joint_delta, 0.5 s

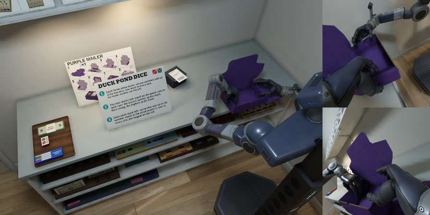R joints 59 15 -36 88 97 -73 -10, 493 -176 84, 8 98 -20, 96 -2 29, 77, tips 20 13 124, 21 104 125, 4 106 126, -13 112 120, -29 105 102. L joints 23 65 -66 68 92 -83 -46, 500 24 38, -17 -1 -99, -4 100 -1, 41, tips 15 -19 125, 21 -72 125, 4 -79 125, -12 -74 121, -28 -77 110. Torso joints 482. Base. Camera -343 815 1290, 60 -22 -77, -36 -93 -1

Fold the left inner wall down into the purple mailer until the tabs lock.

R499501499495498500503501t497499500i500502500m500500500r495500501l501500500 L479498505432523470479485t500490498i500506499m500507499r500500500l500507500 B500500500
